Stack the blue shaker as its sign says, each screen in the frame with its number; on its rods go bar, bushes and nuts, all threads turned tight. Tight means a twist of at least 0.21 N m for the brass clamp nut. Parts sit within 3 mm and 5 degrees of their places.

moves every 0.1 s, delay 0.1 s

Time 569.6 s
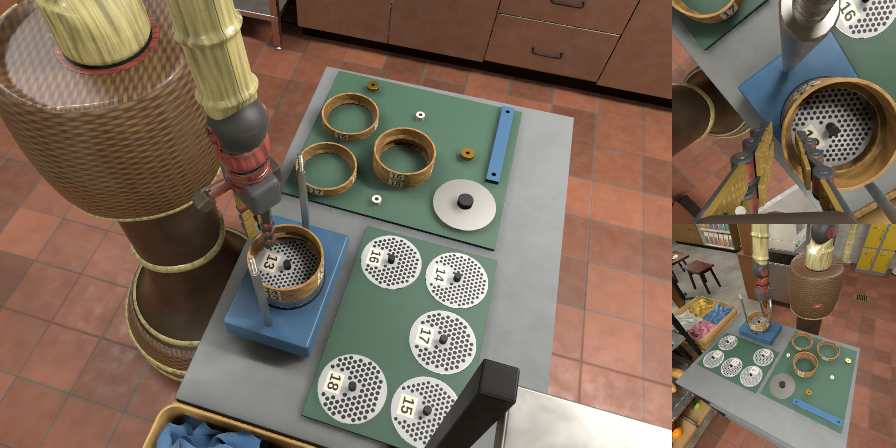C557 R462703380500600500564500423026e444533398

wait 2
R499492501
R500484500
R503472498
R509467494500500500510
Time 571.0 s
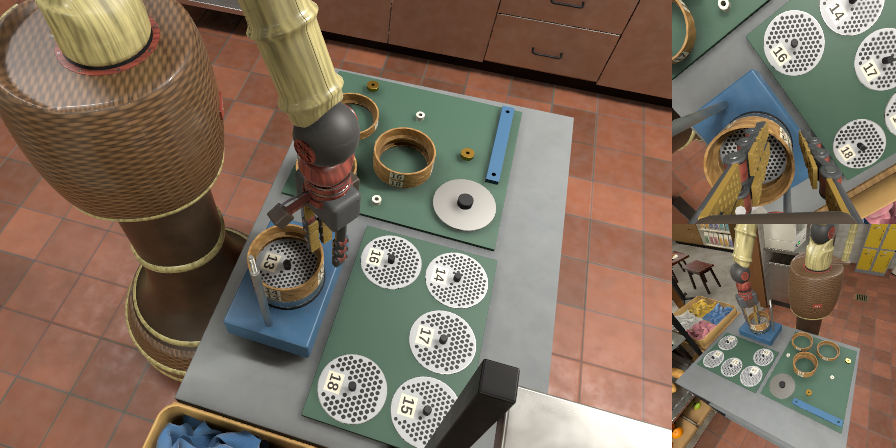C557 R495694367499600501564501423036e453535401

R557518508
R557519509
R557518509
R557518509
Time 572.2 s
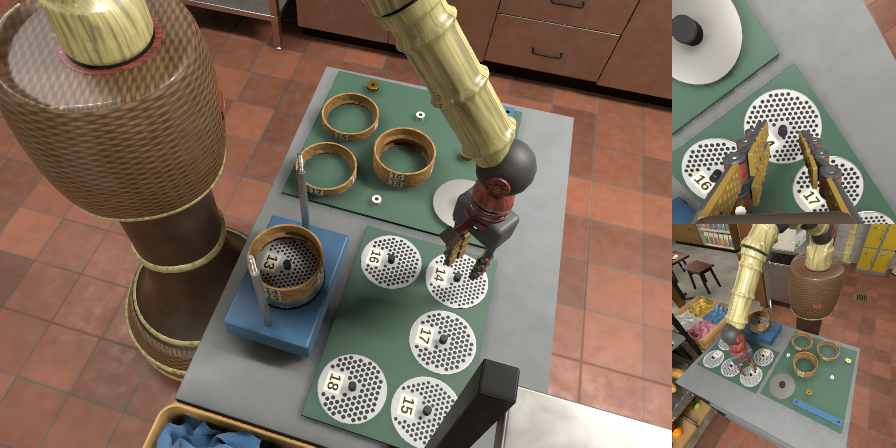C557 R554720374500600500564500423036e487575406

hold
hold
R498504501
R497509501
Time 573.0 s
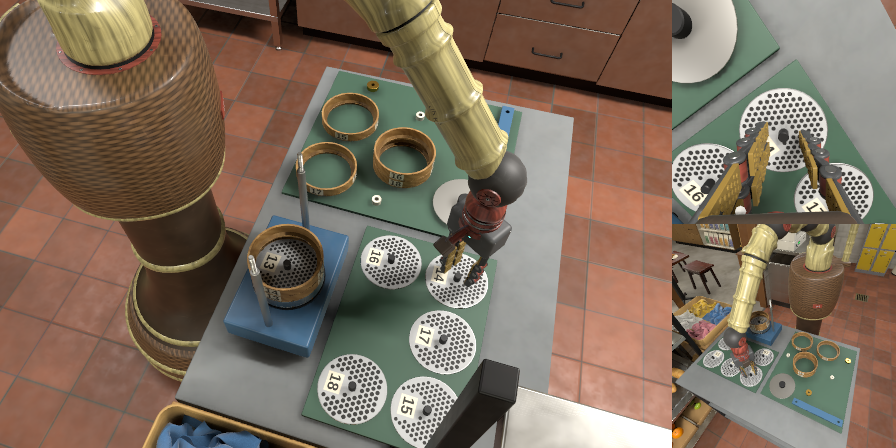C557 R553727374500600500564500423036e488581405

R498504501
hold
R499498501
hold
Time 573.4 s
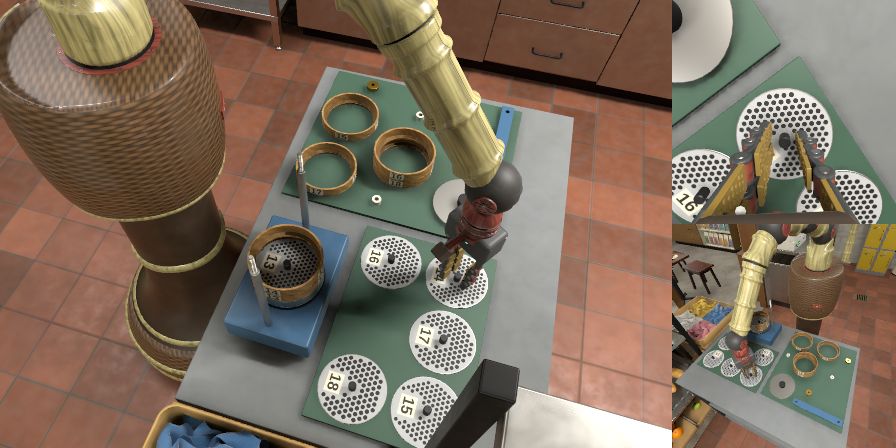C557 R553729374500600500564500423019e488582405

hold
hold
R499491501
R497483501
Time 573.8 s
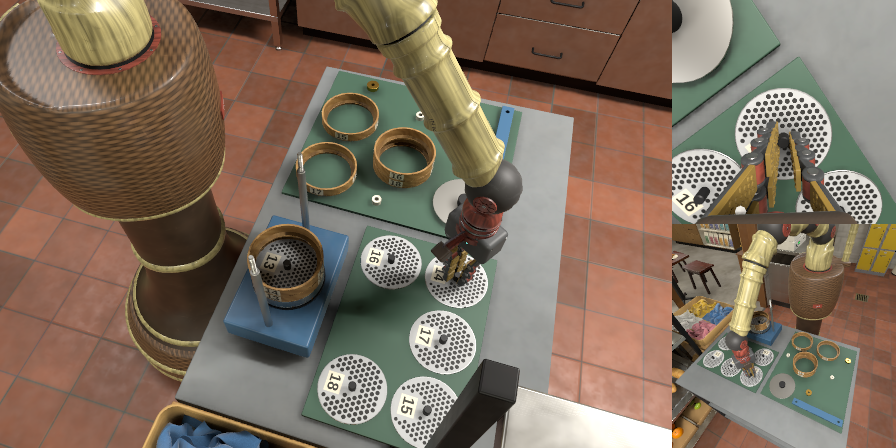C557 R553729374500600500564500423012e488582405

R491474500
R481469499
R468465497
R455465495
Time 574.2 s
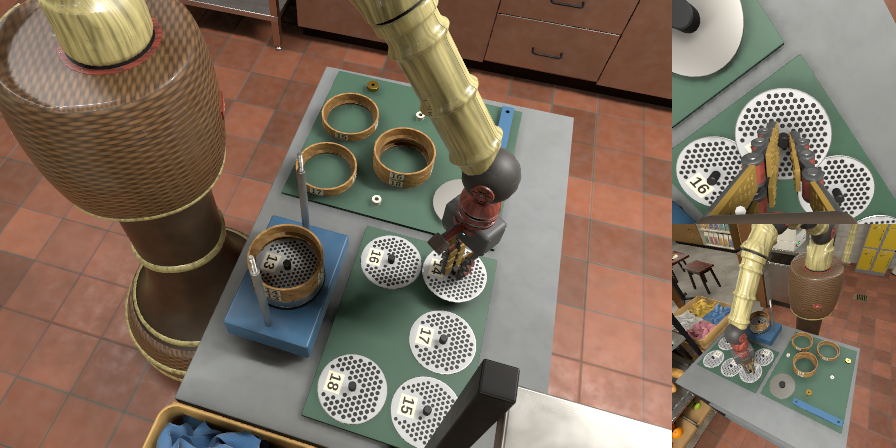C557 R550721374501600500564500423011e485573406

R447466495
R446465495
R447465495
R447465495
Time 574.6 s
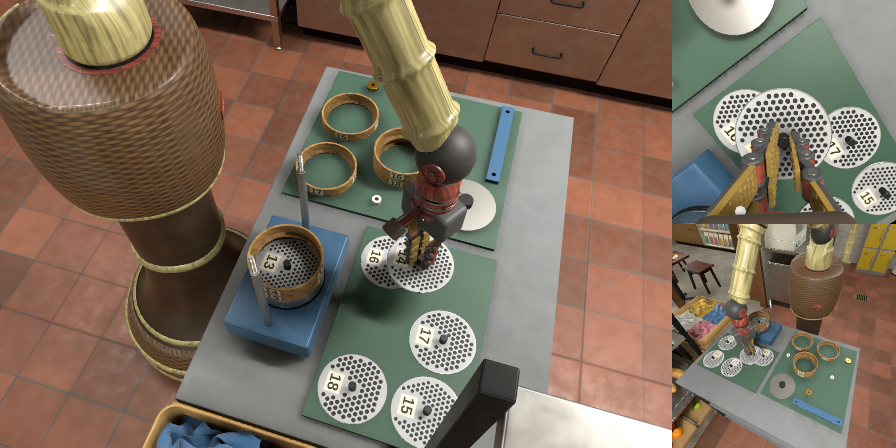C557 R528705371502600500564499423011e470550404

R446466495
R445466495
R443469496
R442473497
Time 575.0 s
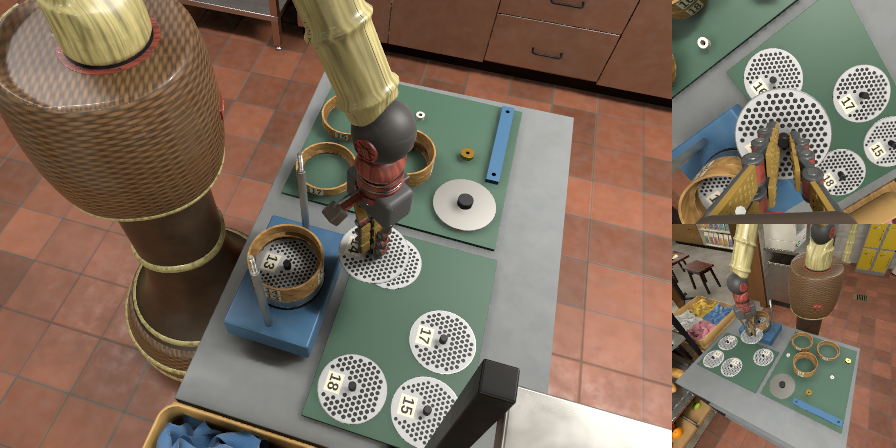C557 R505692369501600500564499423011e454534405

R440482499
R440490501
R449500502
R461508502
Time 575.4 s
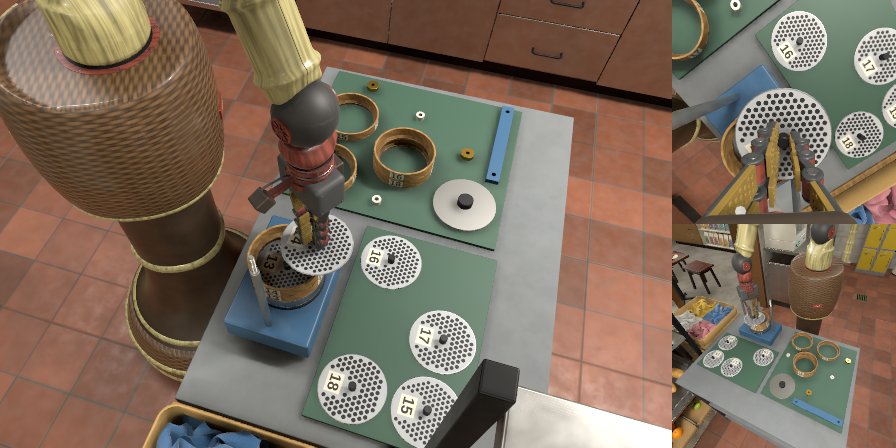C557 R484686368501600500564499423011e443527405

R478512501
R490513501
R497508501
R498503501
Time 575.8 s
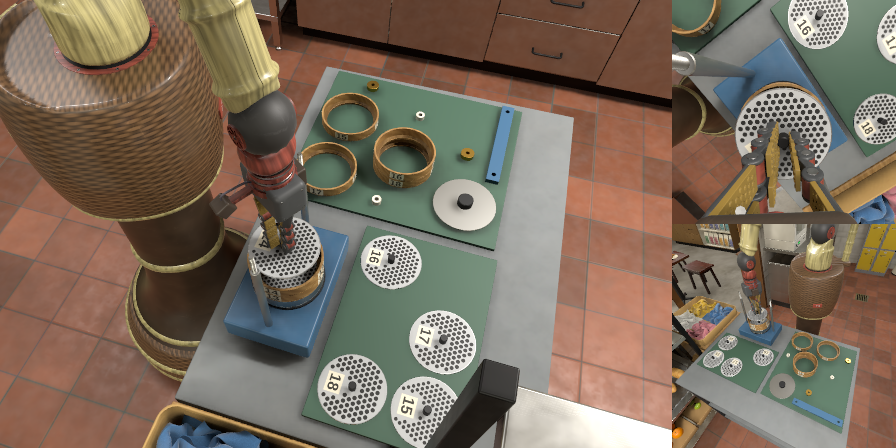C557 R473691368500600501564500423011e441528402

hold
hold
hold
hold
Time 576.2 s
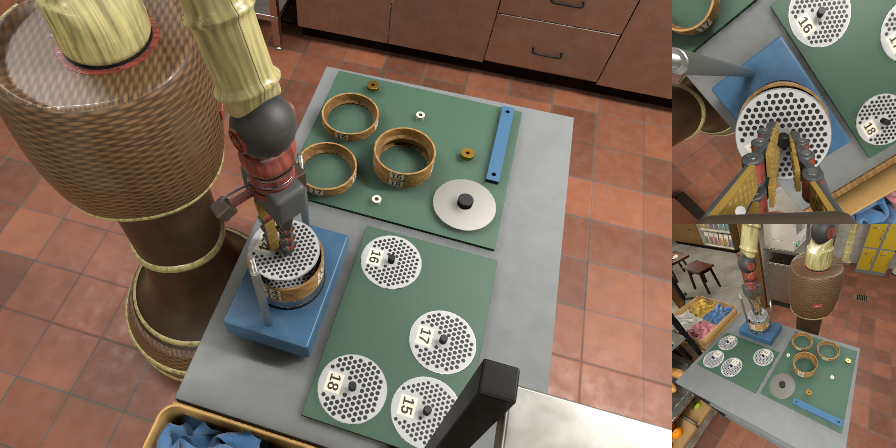C557 R473692369500600500564500423011e441528402

R500504500
R500509500
R500514501
R499515501
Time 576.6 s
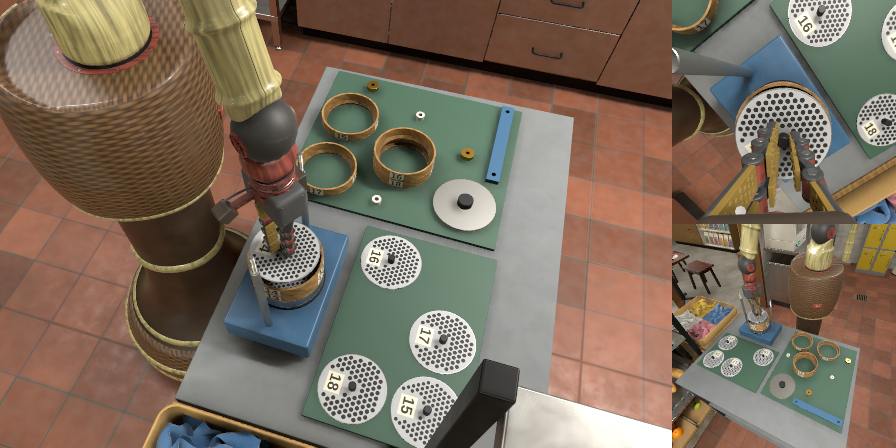C557 R474694368500600500564500423011e443531400

R498515501
R498514501
R499509501
R499505501499500500525
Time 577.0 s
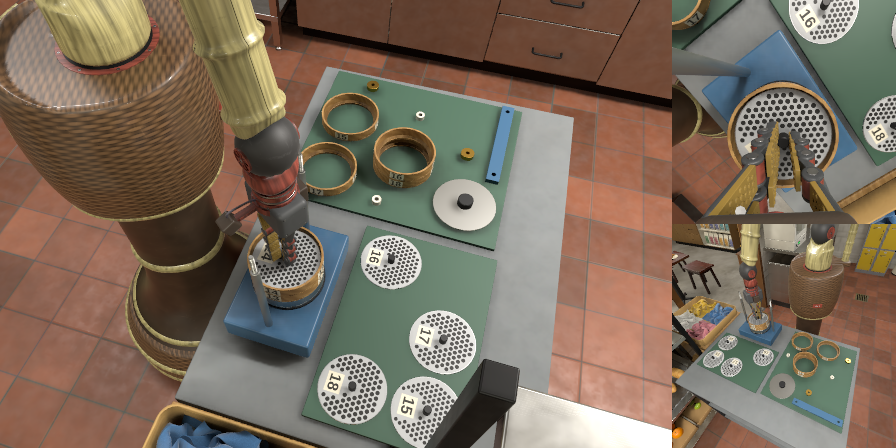C557 R473701368500600501564500423011e445535397

hold
hold
hold
hold
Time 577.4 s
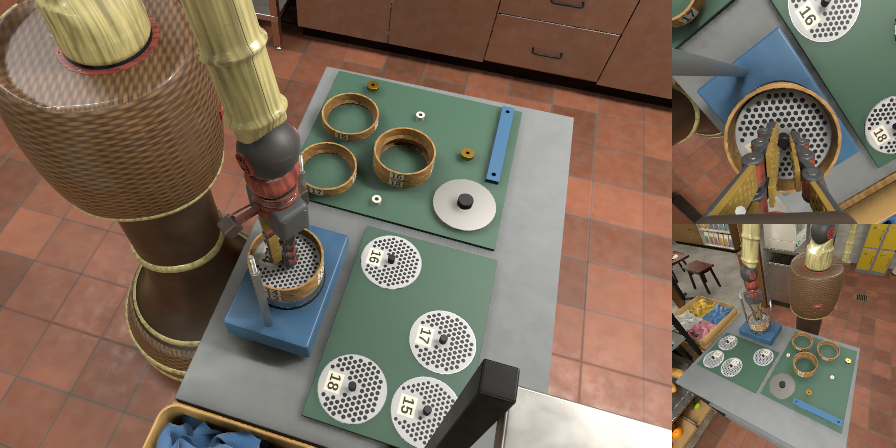C557 R474702368500600500564500423014e446536397

hold
hold
hold
hold
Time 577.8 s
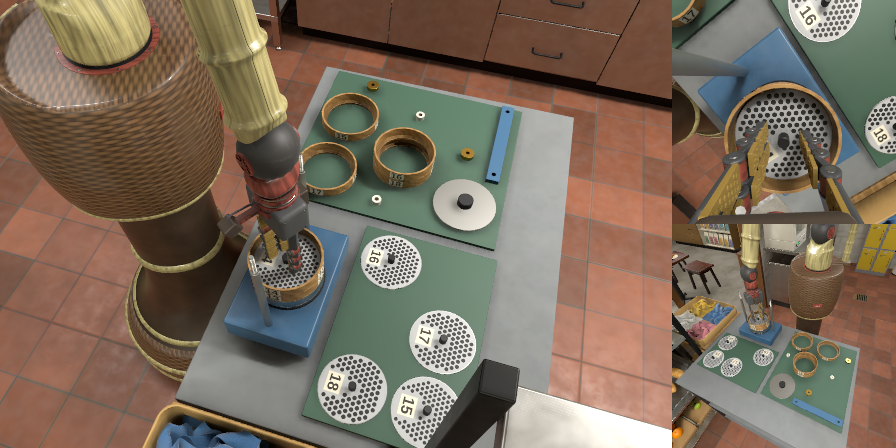C557 R474702368500600500564500423036e446536397

hold
R499491501
R498483502
R496472506
R491467512500500500490
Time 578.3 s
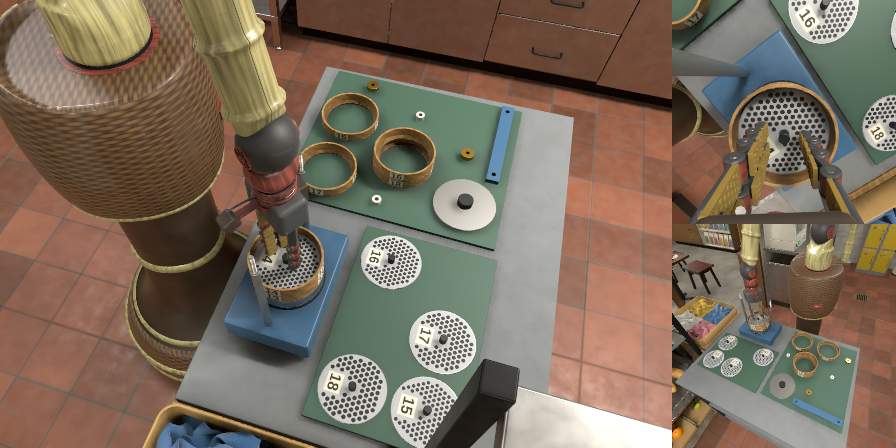C557 R473698369500600500564500423036e444534398

R482472525
R473484538
R468494549
R468499554
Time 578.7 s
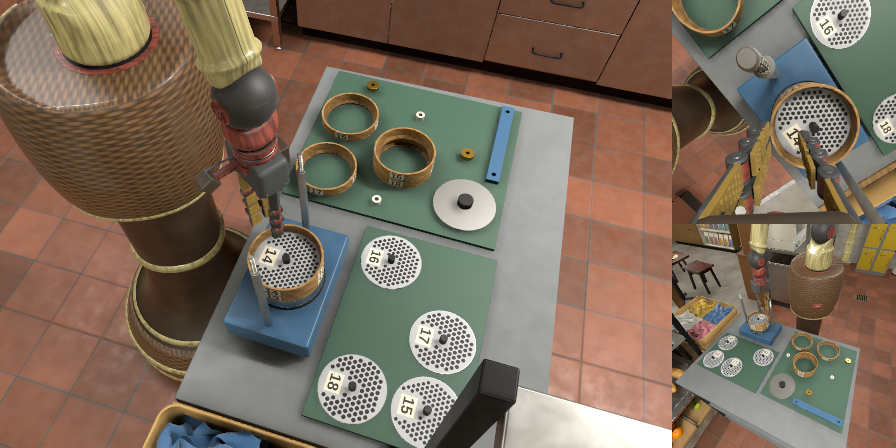C557 R465689380500600499564499423030e437524407

R476504558501500500500
R487508561
R500511562
R510513562e531508528
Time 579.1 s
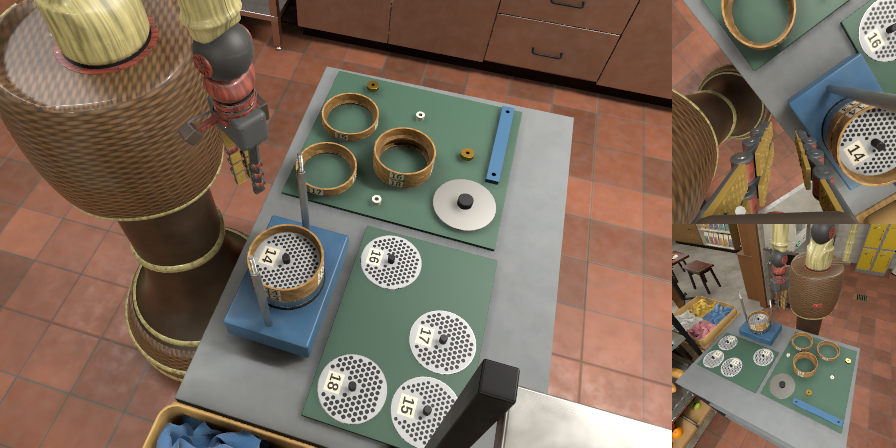C557 R457692404500600499564499423026e436521418

R518515560e533512532
R523515558
R524516558
R525514557
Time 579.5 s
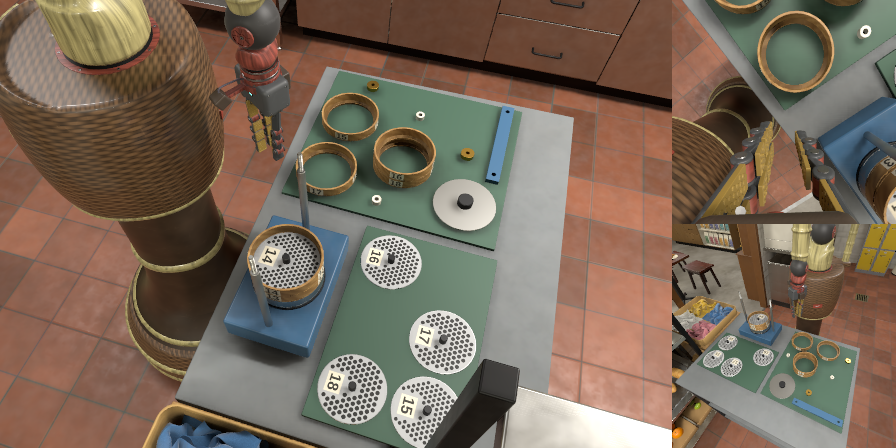C557 R465698429500600500564500423026e450525431

R525515557
R526514557
R527514558
R528513558
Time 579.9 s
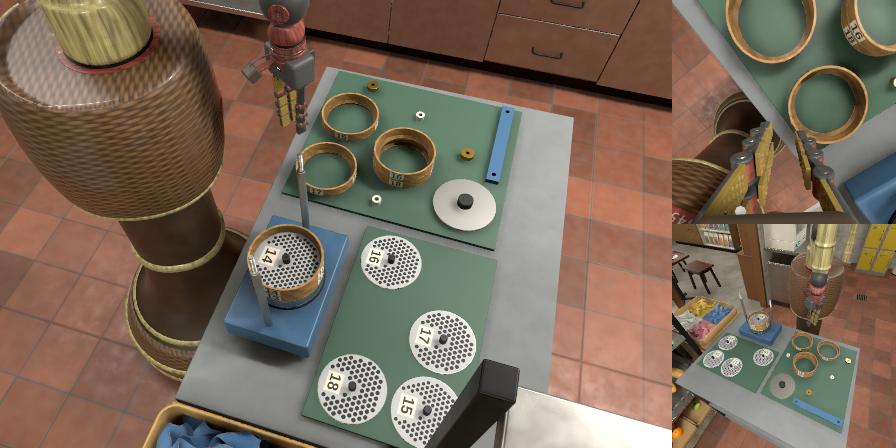C557 R474706452500600499564500423026e465532450

R529513558
R528513556
R527512553
R525510547
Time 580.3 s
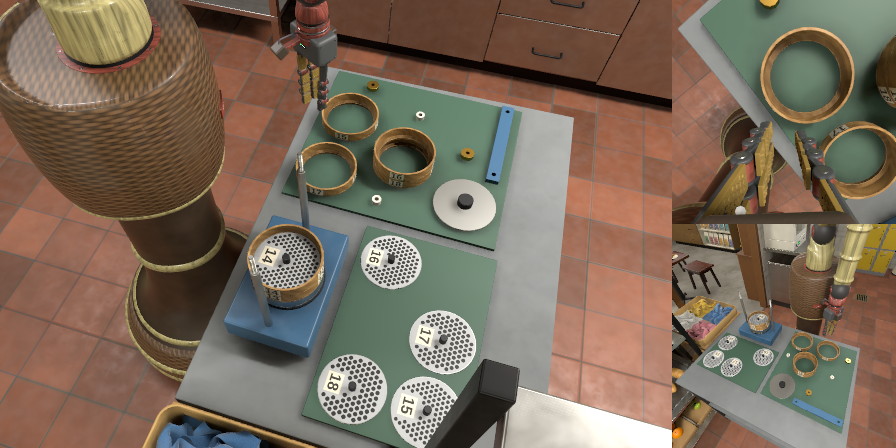C557 R484713475500600500564500423026e473539471

R519506534
R512503521
R506500509
hold
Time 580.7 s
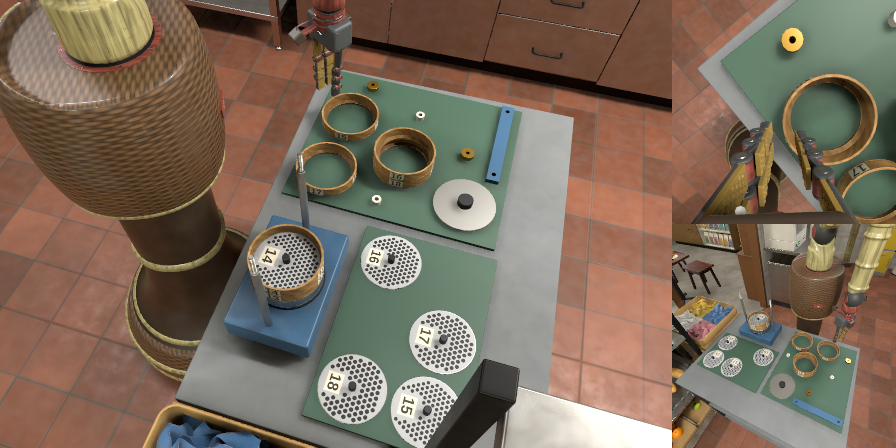C557 R491716489500600500564500423026e476543483

R500499499
hold
hold
hold
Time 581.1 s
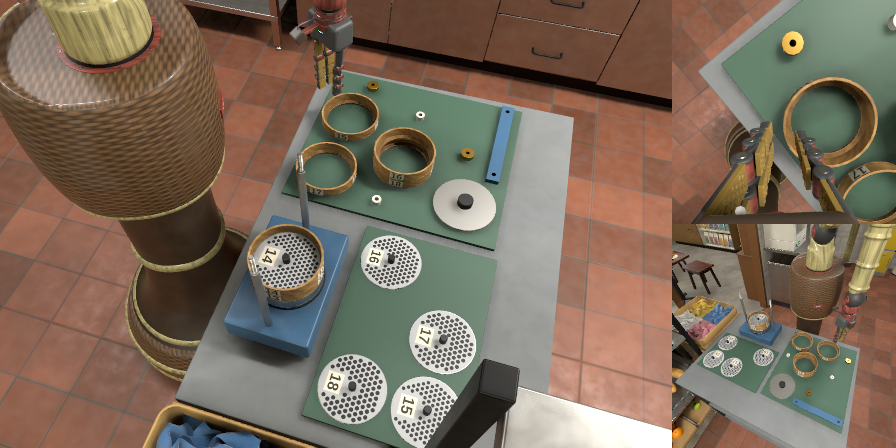C557 R491716488500600500564500423026e476543483

hold
hold
R499499497
hold
hold
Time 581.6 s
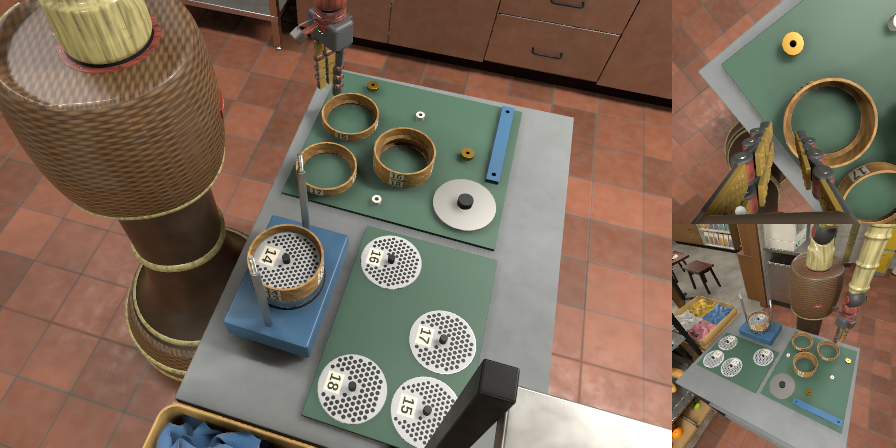C557 R491716488500600500564500423026e476544483

hold
R499504499
R499511499
R499518499
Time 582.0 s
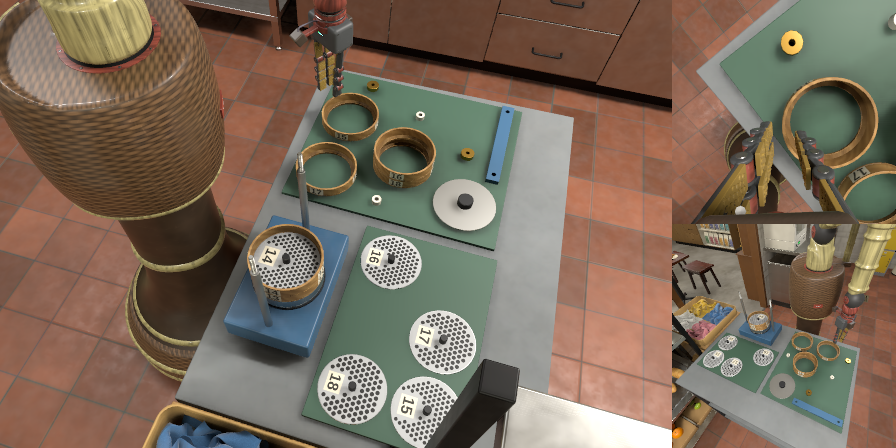C557 R491719488500600500564500423026e477546483

R500521500500500500474
R500519500
R500514499
R498507498
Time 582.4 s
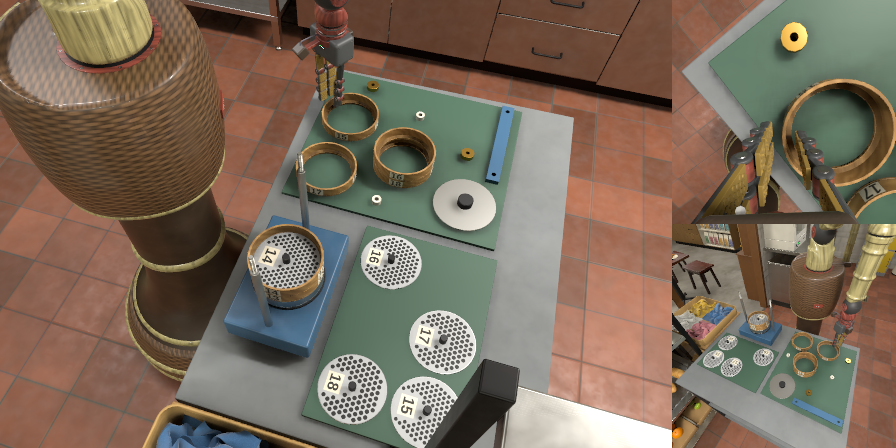C557 R491726489499600500564500423026e481552485

hold
hold
hold
hold
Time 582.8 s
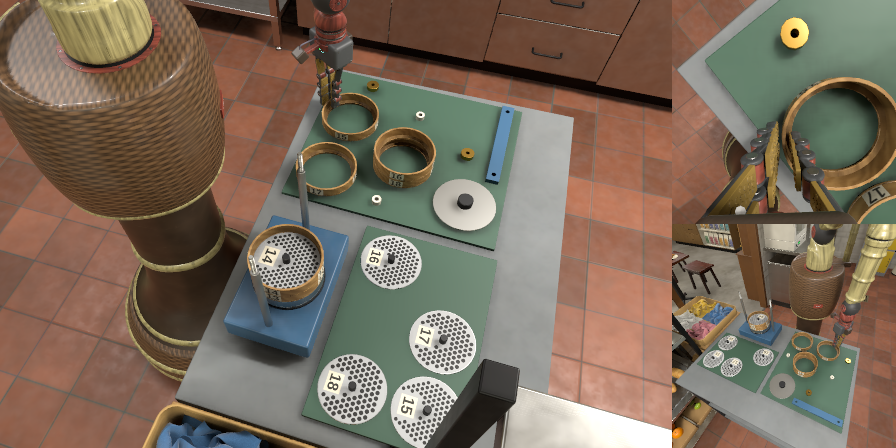C557 R491728488500600500564500423008e482554485

hold
R499491499
R498482498
R496468494
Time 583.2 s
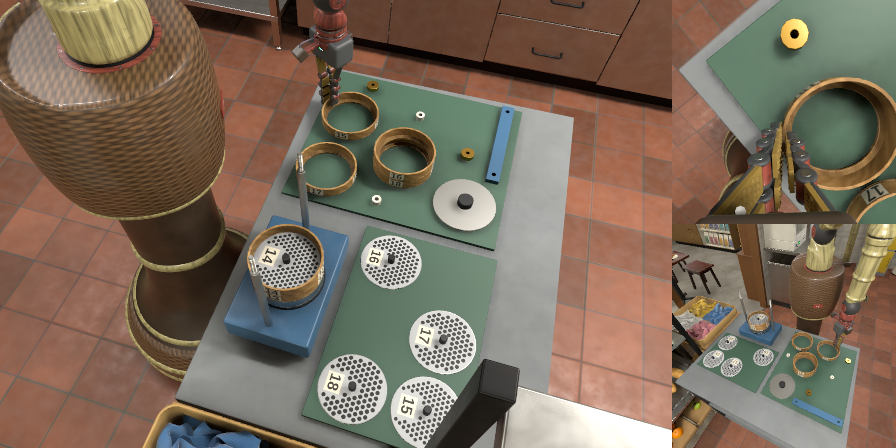C557 R491726488500600500564500423002e481553485

R490460485
R482462470
R474471456
R469478448
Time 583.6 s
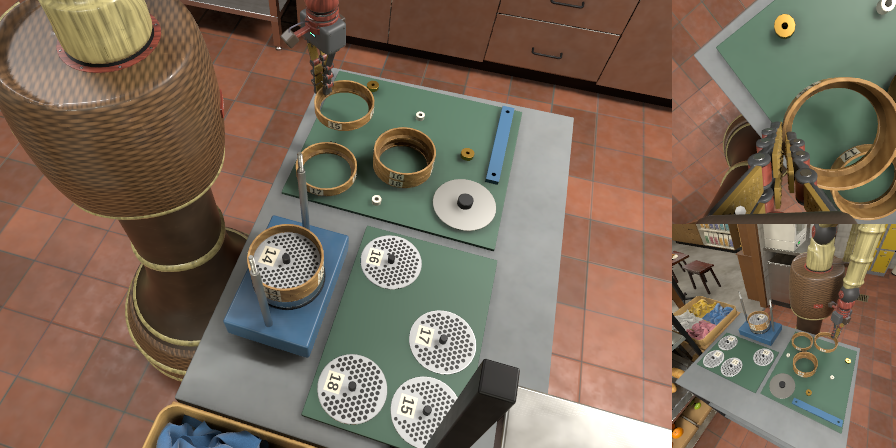C557 R486712480500600500564500423002e474540478

R467480445
R467480445
R467480445499500500500
R467480445
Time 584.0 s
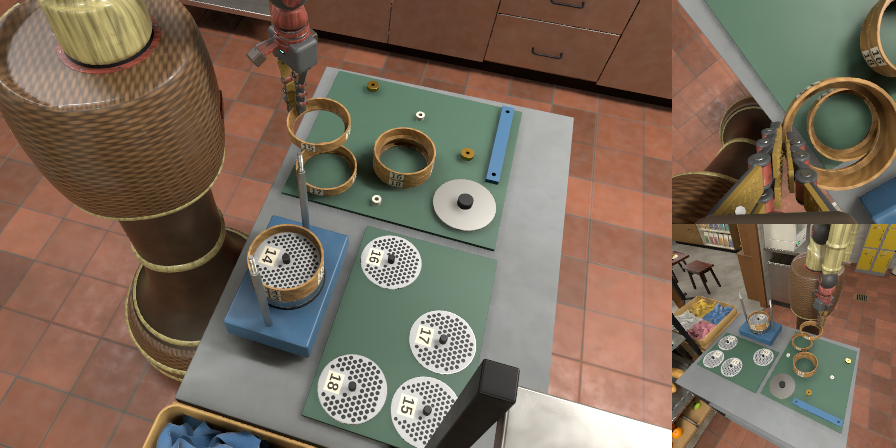C557 R471703455501600501564500423002e465529454

R467480444
R467480444
R467480444
R467480444
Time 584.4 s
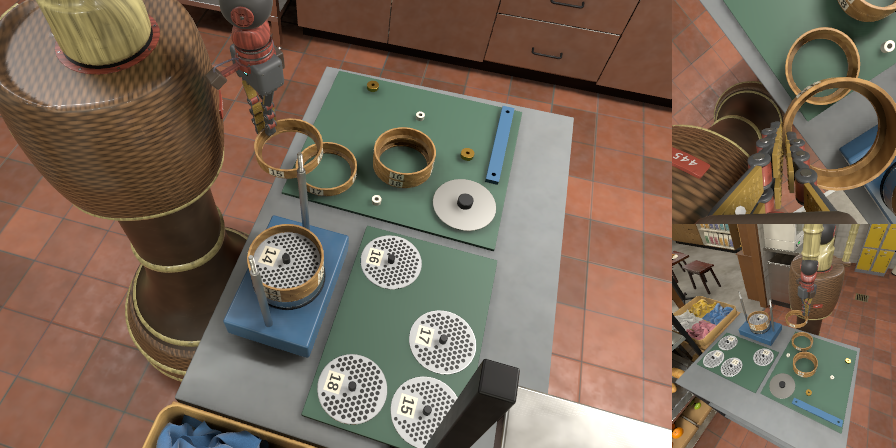C557 R457696433501600501564500423002e451522433

R469480446
R478484461
R489488477
R496491487
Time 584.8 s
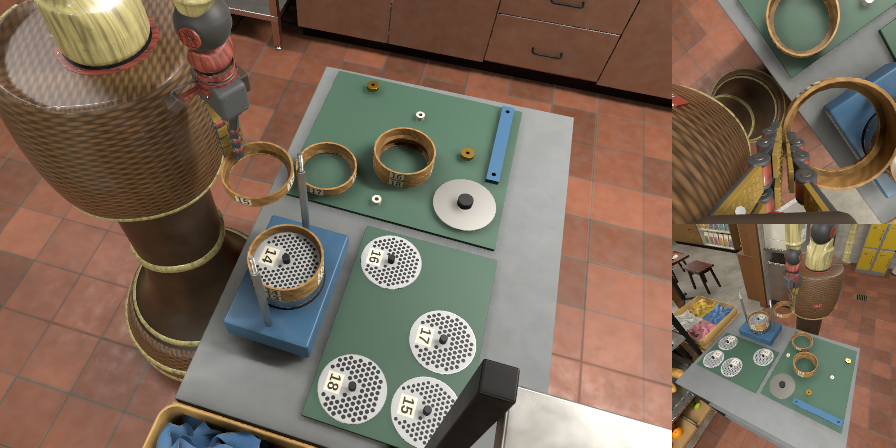C557 R447691417501600501564500423002e442518421

R497493490
R496495489
R495495488
R494495488
